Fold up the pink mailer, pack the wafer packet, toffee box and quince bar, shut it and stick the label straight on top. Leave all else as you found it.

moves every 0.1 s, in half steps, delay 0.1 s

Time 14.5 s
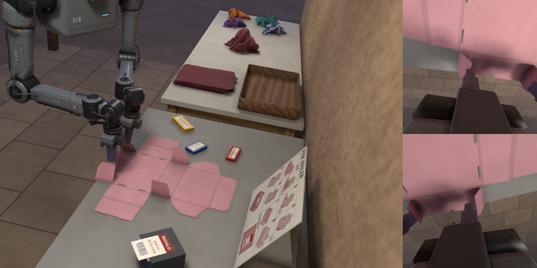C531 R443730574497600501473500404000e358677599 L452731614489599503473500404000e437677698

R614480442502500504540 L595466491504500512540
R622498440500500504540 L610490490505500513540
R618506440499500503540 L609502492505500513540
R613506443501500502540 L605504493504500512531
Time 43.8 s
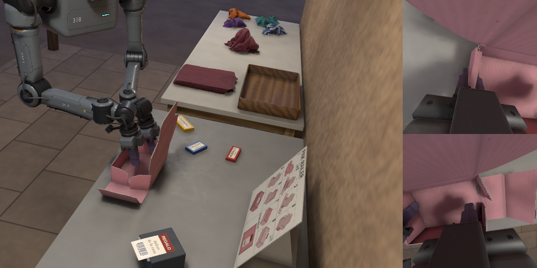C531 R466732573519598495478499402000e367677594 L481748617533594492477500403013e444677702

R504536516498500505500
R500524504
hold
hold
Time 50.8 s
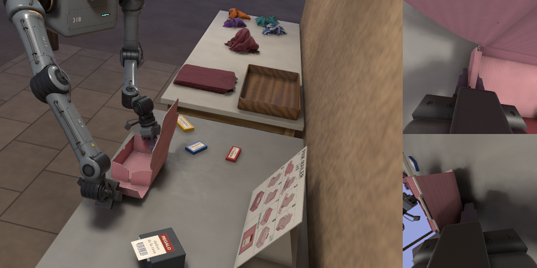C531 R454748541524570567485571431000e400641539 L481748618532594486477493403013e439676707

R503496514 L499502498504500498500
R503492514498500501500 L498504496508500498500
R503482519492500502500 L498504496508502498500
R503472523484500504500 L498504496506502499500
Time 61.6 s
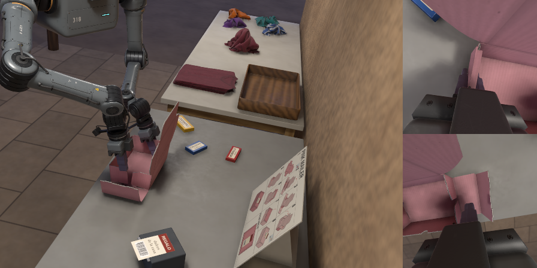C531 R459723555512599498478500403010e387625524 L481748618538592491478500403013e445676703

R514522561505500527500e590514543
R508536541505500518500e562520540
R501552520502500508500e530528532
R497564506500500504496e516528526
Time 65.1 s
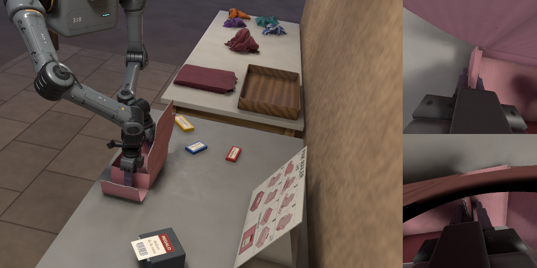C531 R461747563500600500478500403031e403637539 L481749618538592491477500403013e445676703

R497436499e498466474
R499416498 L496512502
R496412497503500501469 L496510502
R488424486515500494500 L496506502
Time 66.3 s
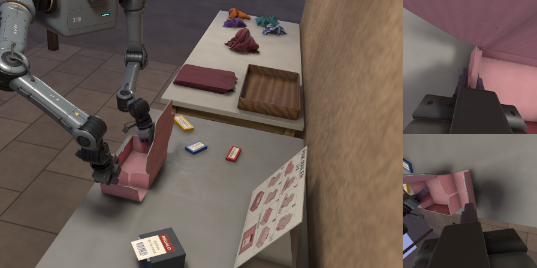C531 R450727529521581554482558420000e383625523 L481749618538592491477500403013e445676703

R494556480525500496500e595542556 L501502502498500496500
R503570501521502493500e589570580 L501502502496500497500
R507568526513502495500e555572575 L501504502494500497500
R507556544506500499500e525552552 L501504502
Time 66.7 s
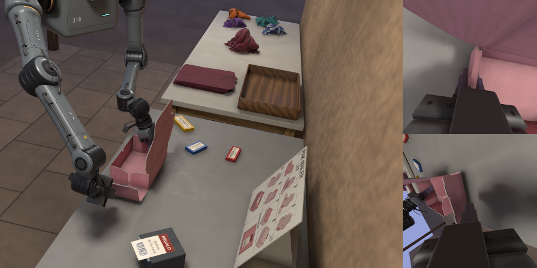C531 R450739527524571566484570430000e400637537 L481749618538592490477499403013e444676704

R510544545 L501504502495500498500
R509530538
R504516525 L501502502495500496500
R501506511
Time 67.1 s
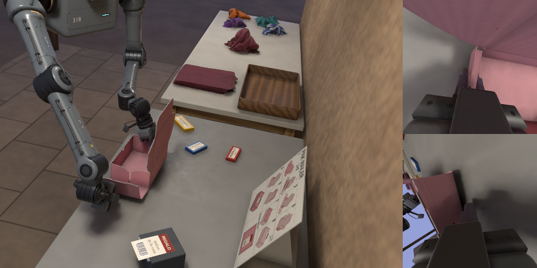C531 R452747537524570567484571431000e401642541 L481749618537592487478496403013e443676706

R500502500 L500504500498502496500
hold
hold
L501504502498500496500
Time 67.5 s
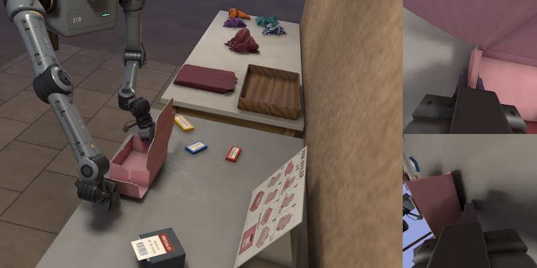C531 R452747537524570567484571431000e401642542 L481749618537592487477495403013e443676706

hold
hold
R501500502
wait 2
R502504512
R504506525
R503504528
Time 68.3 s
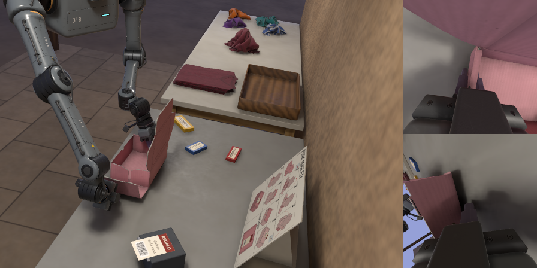C531 R453748540524570567484571431000e401642541 L481749618537592487477495403013e442676706

R502500521
R503496514 L501504502503500496500
R502492512498500501500 L500504500504500495500
R502486512492500502500 L502504499504500495500
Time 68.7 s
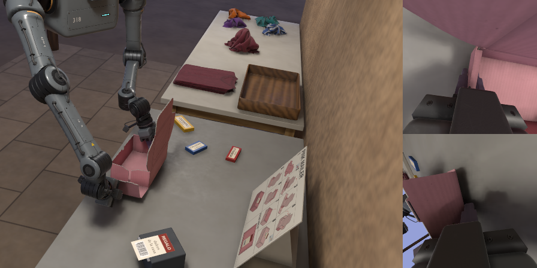C531 R453747543524571567484571431000e398640538 L481749618537592488477497403013e443676705

R501478515486500503500 L502502499503500494500
R502470517480500504500 L502502499502500495500
R505466518477502503500
R505478513485502501500
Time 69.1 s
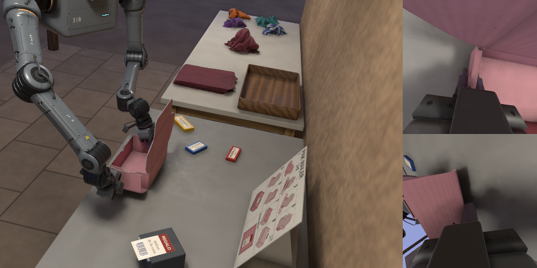C531 R454742546523579557482561423000e384635528 L480749618538592491477500403013e445676704

R503492505
hold
hold
R501490515487502500500
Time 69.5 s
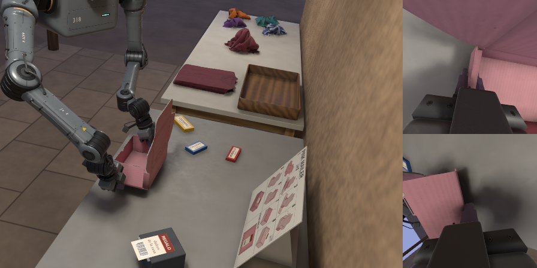C531 R454740547523582553481557420000e383634528 L481749618538592491477499403013e445676704

R504480529472504499500
R505476536466504500500
R508476537464504501500
R510480536463504499500
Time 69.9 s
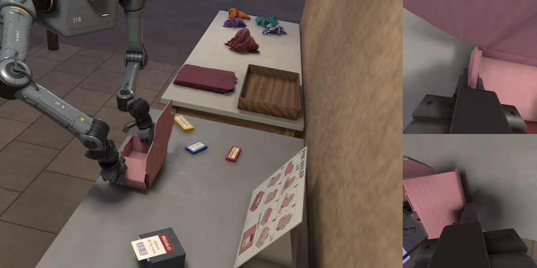C531 R455736552524591534479539410000e376632524 L480749618538592491477500403013e445676703

R508482532463504499500
R508482528467502502500
R510482524471500501500
R515484528472500503500 L502506499
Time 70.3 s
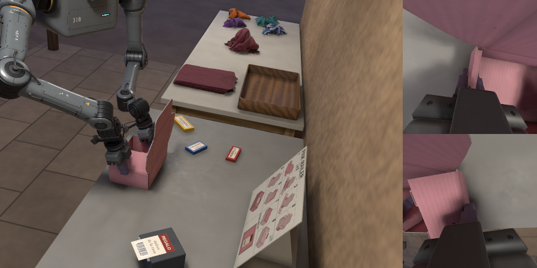C531 R457731559525597507477512403000e379632525 L481749618538592490477499403013e444676704

R520488537474500502500 L502508499
R525492552485500501500
R532498574499500503500e559516530
R535510588509498504500e562520535
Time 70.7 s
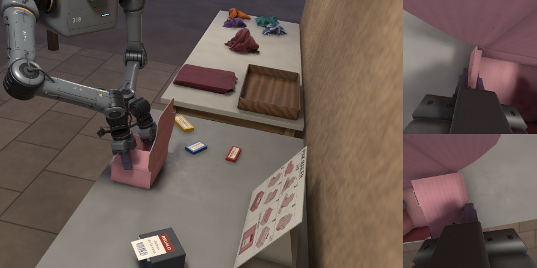C531 R460729562522597490476495403000e389634529 L482749620538592490478498402013e444676706

R535522597514496506500e558526542
R530534595e547530543
R495496503503500496510 L496500502498500501500
R492494497503502494505 L496500502498500501500
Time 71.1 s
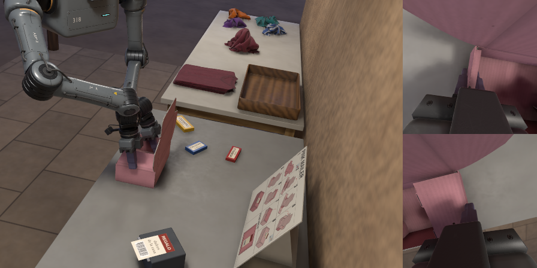C531 R463730565517597485478489403000e396635533 L483749623538592492480499402013e444676708

R495502496
hold
hold
R498496501524496494500 L497504495
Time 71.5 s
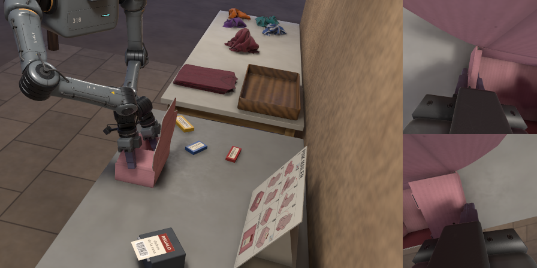C531 R462730564518597486476490403000e394635532 L483749623538592492480500402013e445676707

R497490499540492490500 L497506495
R498482501528492492500
R505478509505496497500
R511484521491500500500
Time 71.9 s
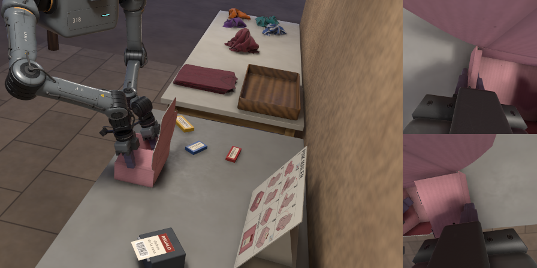C531 R462727565522597504481508402000e386632527 L482749622537592492480499402013e444676707

R513494529488502502500
R512506532
R512510523
R507508512498500501500
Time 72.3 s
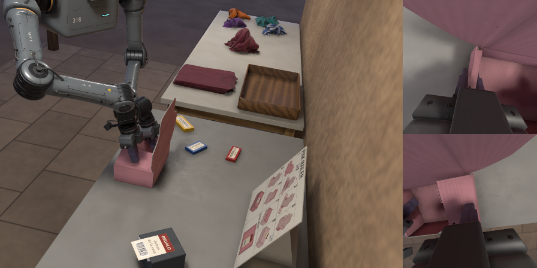C531 R465727570521598498480503402000e392635531 L482749622537592492480500402013e444676707

hold
R500502500500500500500
hold
hold
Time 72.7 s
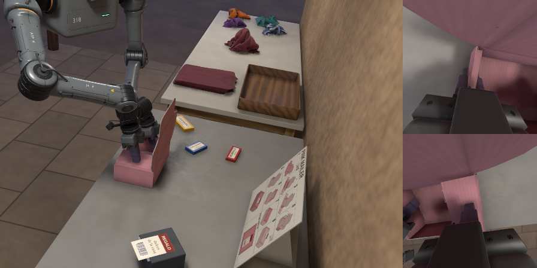C531 R465728571521598498480502402000e393635532 L482749622537592492480500402013e444676707

R504506512
R511512526498498501500e524504517
R515518537496498502500e535508524
R519520540497500504500
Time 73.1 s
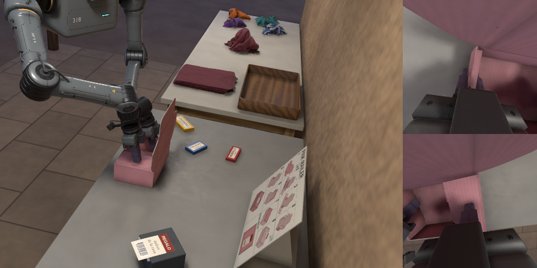C531 R467730576520598497481501402000e398636535 L482749622537592492480500402013e444676707

R513530534500500504500
R510536519498500505500
R502530508
hold
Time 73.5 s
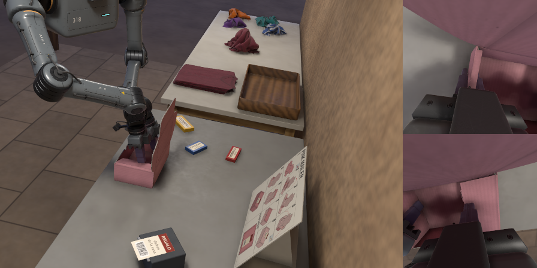C531 R470736581517598496481499402000e403640541 L482749622537592492480500402013e444676707

hold
hold
hold
hold
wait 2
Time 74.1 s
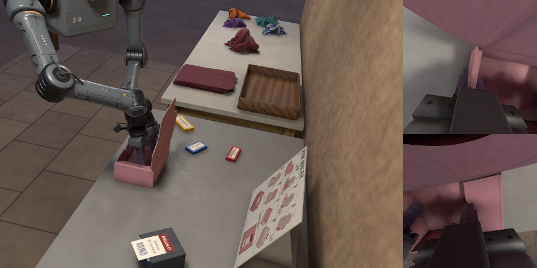C531 R470736581517598496481499402000e403640541 L482749622537592492480500402013e444676707

R497524490495500494500
R495546482488500486500
R492546477486500482500
R491536475487500480500
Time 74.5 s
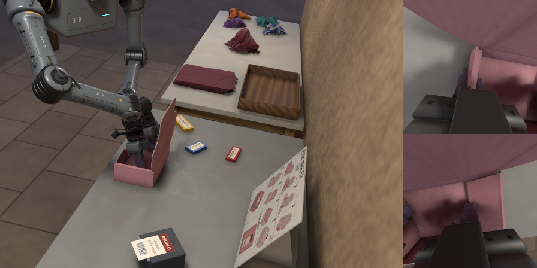C531 R469743578525596489481494402000e399642540 L482749622537592492480500402013e444676707

R490522469488500481500 L502506504
R490510464489498483500e480488479 L501506506
R492502463492498484500 L502506508
R494500467495498487500 L503506510
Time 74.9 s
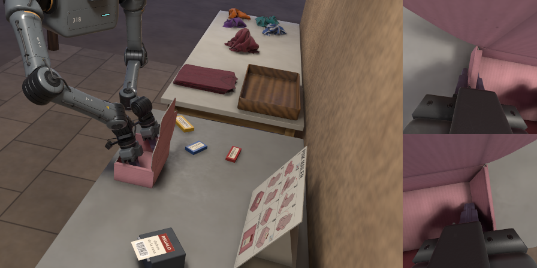C531 R468746571538591482481489402000e394641536 L482749622537592491480499402013e444676707

R494500471496500493500
R495500473
R496506475
R497514477
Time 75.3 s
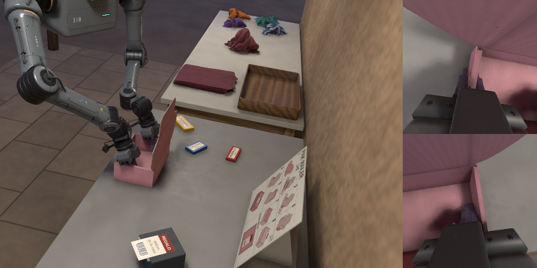C531 R467747569541590483481490402000e392640535 L482749622537592492480500402013e444676707

R498520479
R496522480
R494524480
R494526480
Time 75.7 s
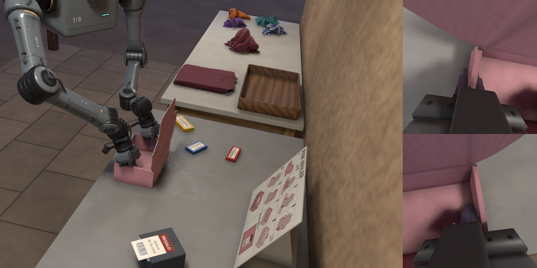C531 R467748569541590482481489402000e392641536 L482749622537592492480500402013e444676706

hold
hold
R499494498505502502500e502492495
R500472513512502505500 L504506512499500498517
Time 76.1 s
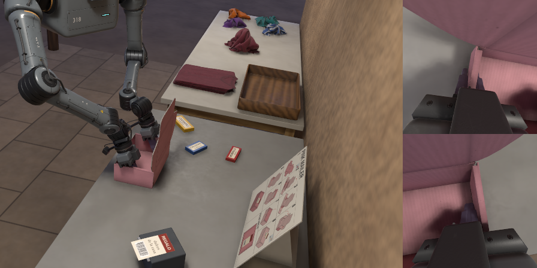C531 R467747570539591484480491402000e393641535 L482749622537592491480499402013e444676707

R505470513509500504500
R503486505
hold
hold
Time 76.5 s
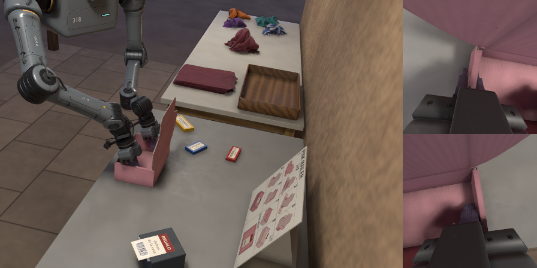C531 R467744571537592486481493402000e393639534 L483749623537592491480499402024e444676708

hold
R500496500 L502500504
R501470502 L502474504
R501442502 L502442504
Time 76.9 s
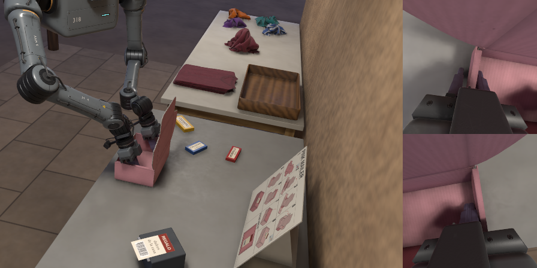C531 R467740571537592487481494402000e392638533 L483745624538592492480500402030e445676708

R502436499e494476480 L502428499
R501444497e498478483 L501432497
R500448500e498480488 L501436497e624474469
R497448495e493480486 L499438503500500500500e659448464
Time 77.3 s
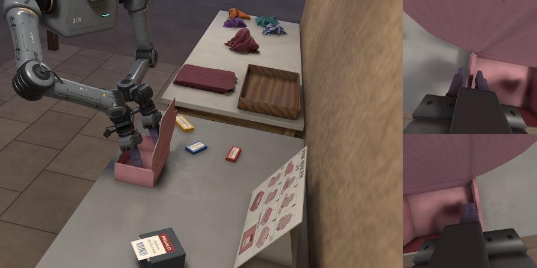C531 R467727571537592487481494402000e391633530 L482729623538592491479499402030e465673705

R496448484e489476483 L504440516e658430474
R487462462e474472475 L505456547504506503500e598442528
R472482433504500503500e449470468 L497472581505516504500e520470598
R469494442e453476475 L491486573502516504500e474488611
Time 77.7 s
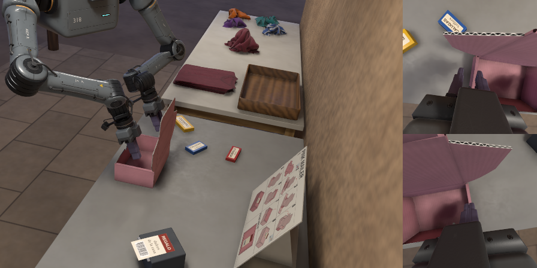C531 R463720560536592488481495402000e384628524 L482721635536593490472500404030e486661712

R484498474 L494494532501508502500e470494572
R501500493 L502498504e480498540
Le486498530
Le484496526
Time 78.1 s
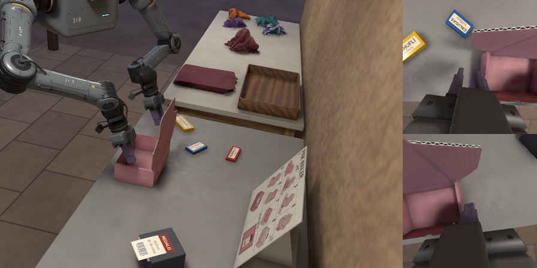C531 R463720558537592488481495402000e381626523 L482720637536593489470500405030e481660724

Le484496526
Le485498524
Le484498522
hold
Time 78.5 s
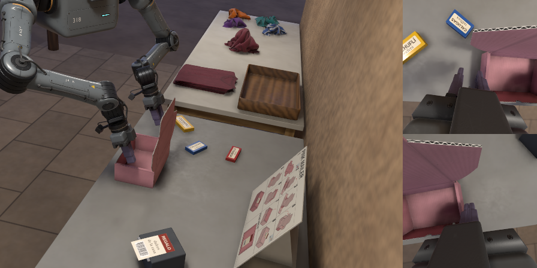C531 R462720559537592488481495402000e381626523 L482720637536593489470500404030e478659729

Le484500517
hold
Le485502515
Le482502514
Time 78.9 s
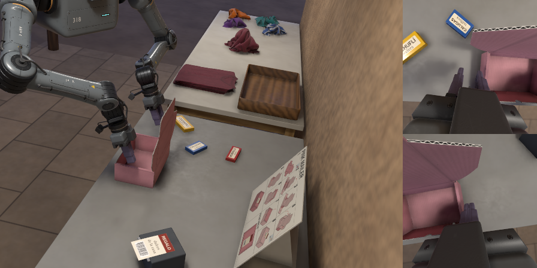C531 R462720559537592488481495402000e381626523 L482720637536593489470500404030e476660731

Le482504509
R497500495500500500540 L499500507500502500540e483502511
R483502459503500501500 L498502553501512502540
R466502418505500502500 L498502605502526504540
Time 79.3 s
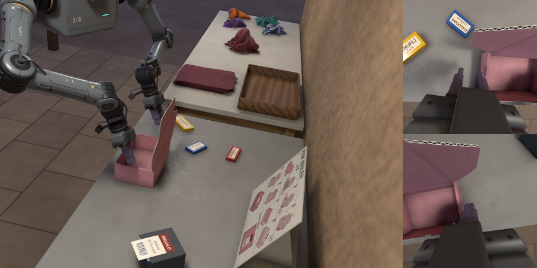C531 R460720552536593489481496402000e378625522 L482721645534593487464500407030e472658738

R463504418505500502500 L510504619502530504540e467420614
R470502434504500503500 L527504603504528503540e473426591
R479500443504500503500 L549504594504526503538e502418569
R481502451505500502500 L571506596504528503500e544394554
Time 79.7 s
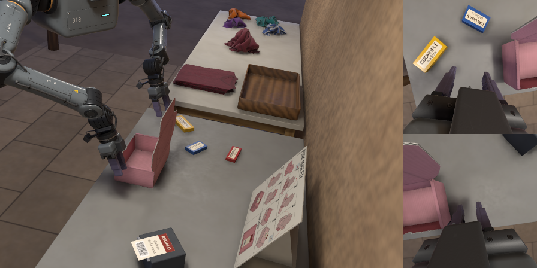C531 R454720539534593492481498402040e368620518 L487721665529594483447501415077e468639759

R485502467505500502500 L583508599505530504500
R493500483 L585510593503530505500
L571518576502532504500
L547540550502532504500
